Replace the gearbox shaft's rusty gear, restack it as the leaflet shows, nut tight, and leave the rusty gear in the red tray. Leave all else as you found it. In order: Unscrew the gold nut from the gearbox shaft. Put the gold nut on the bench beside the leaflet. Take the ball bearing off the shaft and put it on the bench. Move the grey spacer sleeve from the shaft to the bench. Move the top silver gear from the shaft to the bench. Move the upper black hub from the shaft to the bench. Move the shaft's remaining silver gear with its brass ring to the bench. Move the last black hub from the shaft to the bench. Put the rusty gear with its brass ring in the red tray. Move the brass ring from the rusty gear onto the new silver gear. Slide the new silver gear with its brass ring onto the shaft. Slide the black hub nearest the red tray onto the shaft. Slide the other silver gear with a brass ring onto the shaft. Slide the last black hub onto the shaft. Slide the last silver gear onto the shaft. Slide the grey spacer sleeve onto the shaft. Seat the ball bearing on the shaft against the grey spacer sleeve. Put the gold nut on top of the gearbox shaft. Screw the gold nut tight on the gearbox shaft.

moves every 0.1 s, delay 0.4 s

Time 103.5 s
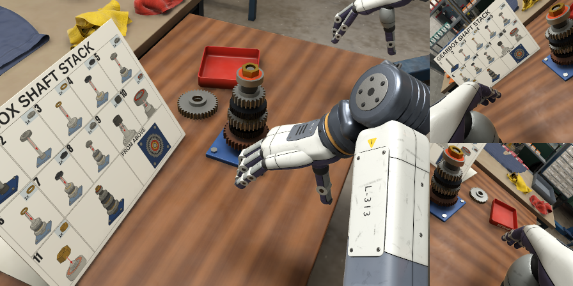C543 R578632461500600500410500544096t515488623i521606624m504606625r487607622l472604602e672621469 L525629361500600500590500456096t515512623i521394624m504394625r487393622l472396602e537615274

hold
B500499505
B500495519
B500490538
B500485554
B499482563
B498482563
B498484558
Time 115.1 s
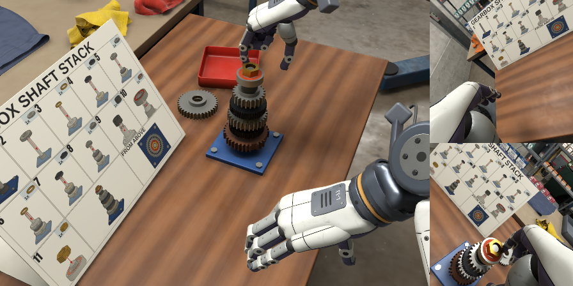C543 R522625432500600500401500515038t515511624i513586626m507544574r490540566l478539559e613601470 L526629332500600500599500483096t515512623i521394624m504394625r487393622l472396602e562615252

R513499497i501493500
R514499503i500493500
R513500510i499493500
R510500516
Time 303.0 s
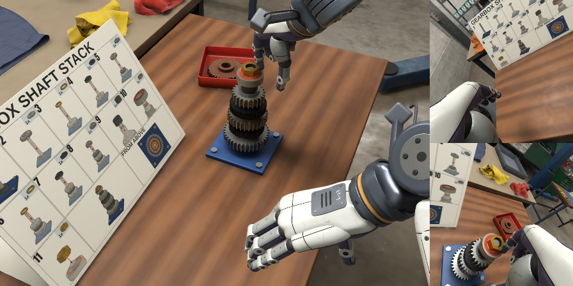C543 R524624421500600500455500589033t515512625i514576624m506544574r490541566l478539559e598579454 L526629332500600500599500483096t515512623i521394624m504394625r487393622l472396602e562615252

R487501508i501508501
R493501513i500508500
R498501515i499508500
R505501516i498507499
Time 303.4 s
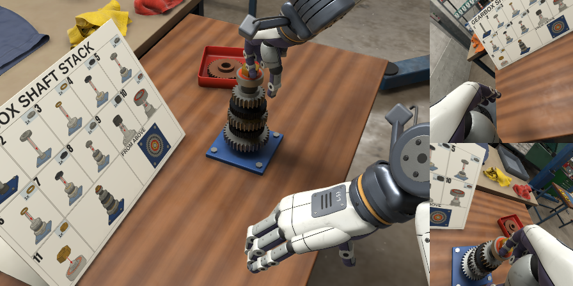C543 R518624418500600500455500589033t515512625i516575625m506544574r490541566l478539559e593579449 L526629331500600500599500483096t515512623i521394624m504394625r487393622l472396602e562615252

R511500514
R516500510
R518500505i498498500
R516500498i498496500
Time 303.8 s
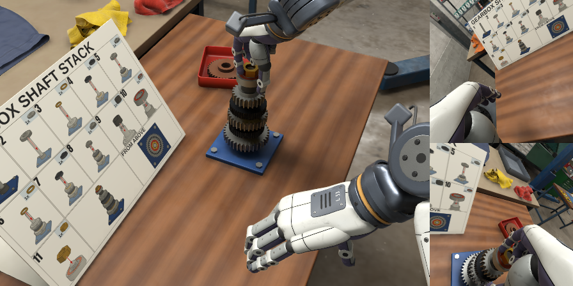C543 R516625423500600500454500589038t515512625i517585626m506544574r490541566l478539559e595580451 L526629331500600500599500483096t515512623i521394624m504394625r487393622l472396602e562615252

R513500493i499495500
R507500488i500494500
R502499486i501493500
R494499485i501493501
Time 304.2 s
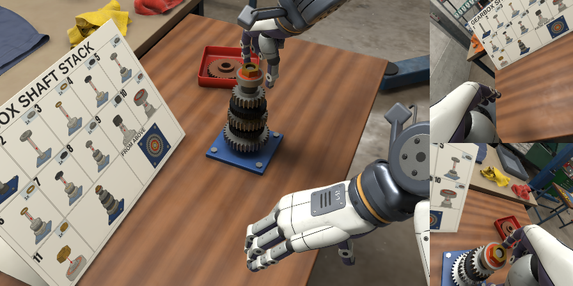C543 R522625426500600500455500589039t515512625i514588625m506544574r490541566l478539559e599580456 L526629332500600500599500483096t515512623i521394624m504394625r487393622l472396602e562615252

R488499485i502493501
R481500487i503495501
R475501490
R478502501i502505500
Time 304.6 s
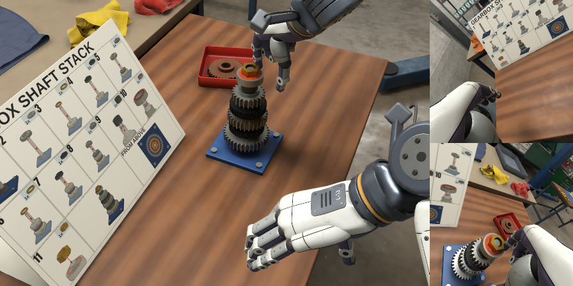C543 R524625422500600500455500589038t515512625i513585625m506544574r490541566l478539559e598579454 L526629332500600500599500483096t515512623i521394624m504394625r487393622l472396602e562615252

R486502509i501507500
R494500513i500507500
R499500515i499509500
R505501517i498510500
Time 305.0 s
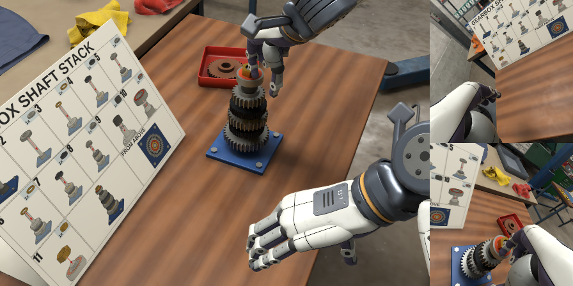C543 R518625418500600500455500589033t515512625i516575626m506544574r490541566l478539559e593579449 L526630331500600500599500483096t515512623i521394624m504394625r487393622l472396602e562615252

R510501518i498512500
Ri496515500
R509501513i494516500
R508501512i491517499
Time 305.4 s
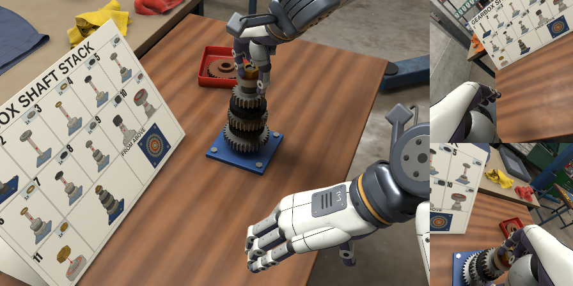C543 R515625421500600500453500588032t515512625i519574625m506544574r490541566l478539559e594580451 L526630331500600500599500483096t515512623i521394624m504394625r487393622l472396602e562615252

R507501512i490516499
Ri489517498
R503501508i488517498
R498501502i488517497
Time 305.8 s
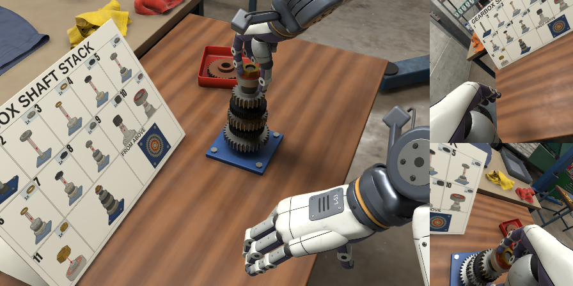C543 R516624422499600499452500587034t515512625i521577626m506544574r490541566l478539559e596580452 L526630331500600500599500483096t515512623i521394624m504394625r487393622l472396602e562615252

R493501500i488517497
R490501503t500502500i491512498
R493500511t500505500i499498500
R499500517t500505500i503486501
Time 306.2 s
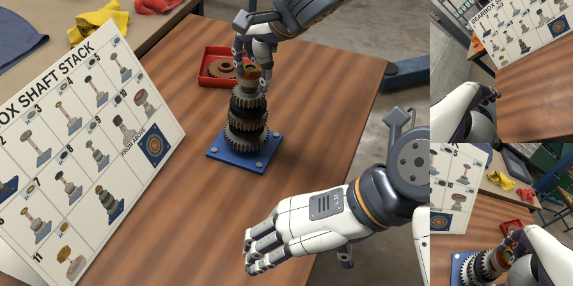C543 R515625421500600499452500588035t515512625i517580626m506544574r490541566l478539559e595580451 L526630331500600500599500483096t515512623i521394624m504394625r487393622l472396602e562615252

R505500520t500505500i503487501
R509500520t500505499i502498500
R508500514t501512498i502493499m500500498r500500498l501500498
R504500507t500501500i500495500m500499500r500499500l501500500
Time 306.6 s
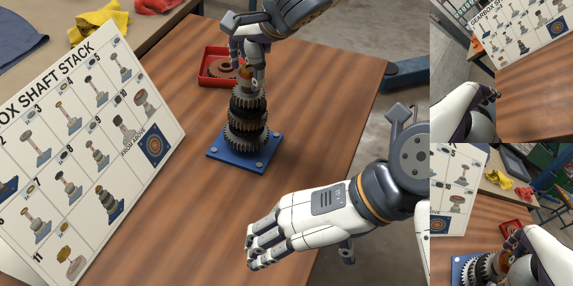C543 R513625424500600500454500589035t515515625i513585625m506544574r490541566l478539559e593580450 L526629332500600500599500483096t515512623i521394624m504394625r487393622l472396602e562615252

Rt501506499i501488498m500500498r500500498l500500499
Rt499494501i499502501m500500501r500500501l500500501
Rl500500501
R500500500500498500500t499496501i499505501m500500502
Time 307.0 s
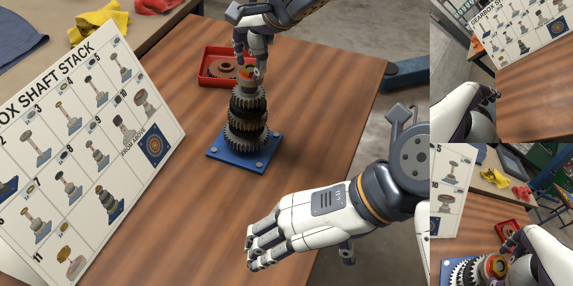C543 R516625430500600500455500589020t516524624i516573625m506544573r490540565l479539558e597580454 L526629332500600500599500483096t515512623i521394624m504394625r487393622l472396602e562615252

R500500500500491500500
R500500500500485500500t500501500
R500500501500481500500
R500500501500479500500
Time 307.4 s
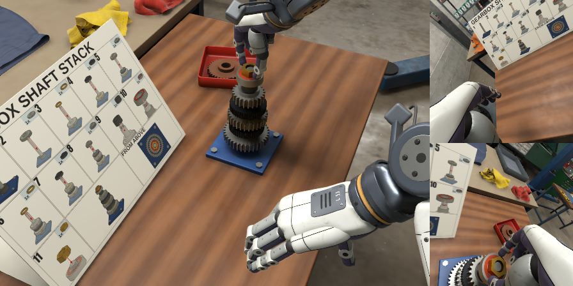C543 R516625430500600500454500589025t515519624i515575626m506544574r490540566l479539559e597580454 L526629332500600500599500483096t515512623i521394624m504394625r487393622l472396602e562615252

R500500500500479500500
R501501499500479500500
R500501500500480500500
R500501501500479500500
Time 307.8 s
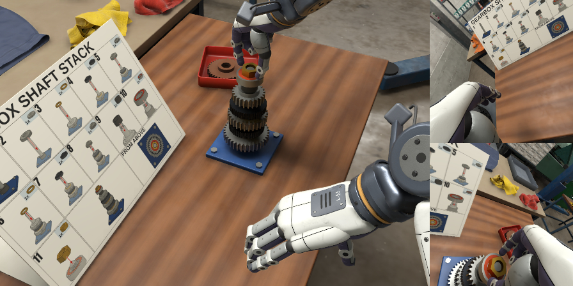C543 R516625430500600500435500576024t515520624i515574626m506544574r490540566l479539559e601581458 L526629332500600500599500483096t515512623i521394624m504394625r487393622l472396602e562615252

R500500501499479500500
R500500500499479500500
R500500500500480500500
R500500499500480500500
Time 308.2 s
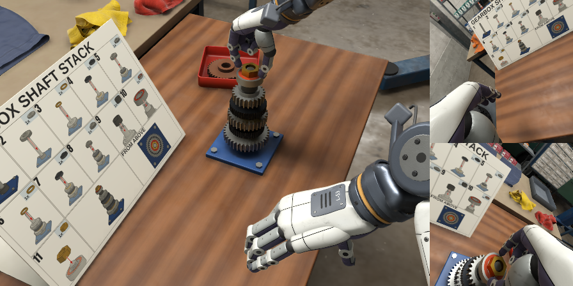C543 R516625430501600501416500554024t515520624i515574626m506544574r490540566l479539559e606583463 L526629332500600500599500483096t515512623i521394624m504394625r487393622l472396602e562615252

R500500500500481500500
R500500500499482501500
R500500501500489501500
hold
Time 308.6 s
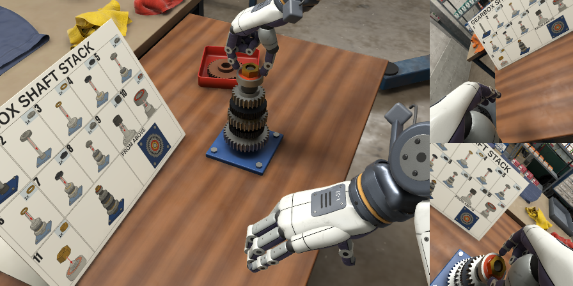C543 R516625430501600501405500532024t515520624i515574626m506544574r490540566l479539559e610585466 L526629332500600500599500483096t515512623i521394624m504394625r487393622l472396602e562615252

hold
R500500499t500507500i500492500
Rt500505499i500495499
Rt501516497i502485497m500500498r500500498l500500498
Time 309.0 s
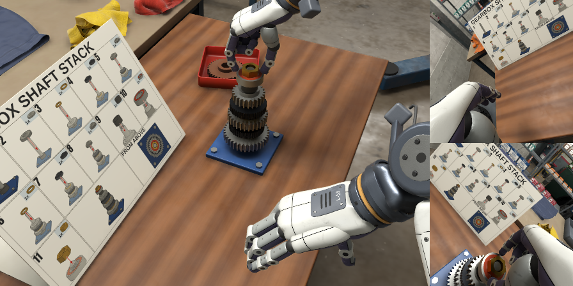C543 R516625430500600501401500513024t515520624i515574626m506544574r490540566l479539559e612587468 L526629332500600500599500483096t515512623i521394624m504394625r487393622l472396602e562615252

Rt500499500i500495500m499500500r500499500l500500501
Rt501500500i500501500m500500501r500500501l500500501
Rt501513497i501489497m500500499r500500499l501500500
Rt502527491i503477491m500500497r500500497l501500497
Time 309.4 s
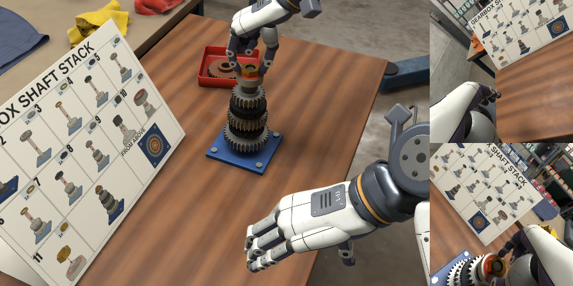C543 R516625430500600501401500513015t515525624i515567625m506544574r490540566l479539559e612587468 L526629332500600500599500483096t515512623i521394624m504394625r487393622l472396602e562615252

Rt503533488i505471488r500500497
Rt503531488m500500497r500500497l501500497
Rt503532488i505471488m500500497r500500497l501500498
Rm500500497l500500498
Ri505471488m500500497r500500497l500500498
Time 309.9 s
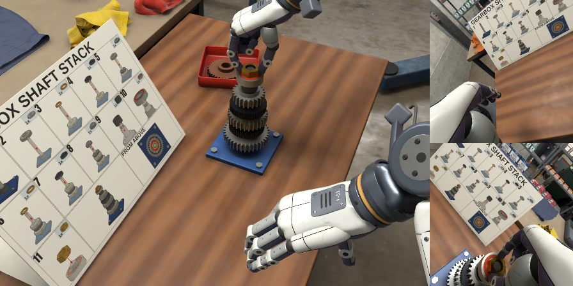C543 R516625430500600501401500513013t515526624i515565624m506544572r490540564l479539558e612587468 L526629332500600500599500483096t515512623i521394624m504394625r487393622l472396602e562615252

Rm500500497l500500498
hold
R500500499500503499500m500500497r500501498l500501498e499495498
R500500499499509499500
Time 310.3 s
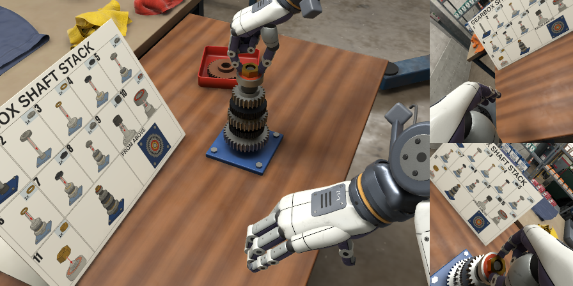C543 R516625431500600501401500513013t517527624i518565625m506544568r490540560l479539555e612587468 L526629332500600500599500483096t515512623i521394624m504394625r487393622l472396602e562615252

R500500499500514500500
R500500499500515500500m500501499r499501499l500501499
R500500500500516500500
R500500500500516500500
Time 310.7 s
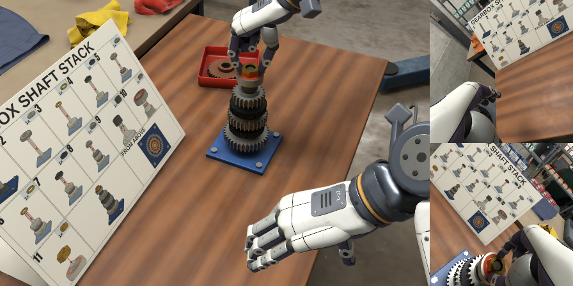C543 R516625430500600500401500516013t516527624i517565625m506544565r490540558l479540552e612585467 L526629332500600500599500483096t515512623i521394624m504394625r487393622l472396602e562615252

R500500500500516500500t509532487r500501499l500501499
R500500501500516500500
R500500501500516500500
R500500501501517499500t513532488r500502499
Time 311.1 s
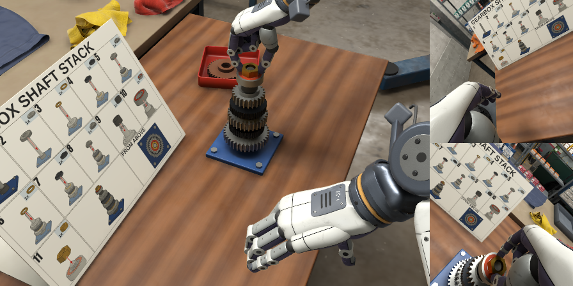C543 R516625430500600500407500536012t511527624i518565625m506545563r490541557l478541551e609584465 L526629332500600500599500483096t515512623i521394624m504394625r487393622l472396602e562615252

R500500501501517499500t515532488
R501500501500517499500t517532487r500501500
R501500501500514500500t519532488
R501500501500511500500t521531488i501473488
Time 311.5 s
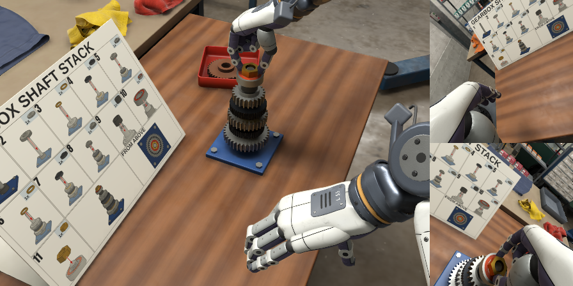C543 R516625430499600500416500555012t507528623i519564625m506545563r490542556l478542551e606583462 L526629332500600500599500483096t515512623i521394624m504394625r487393622l472396602e562615252

R501500500500499500500
Rt524531488i501474489
Rt526532487i502475489
hold
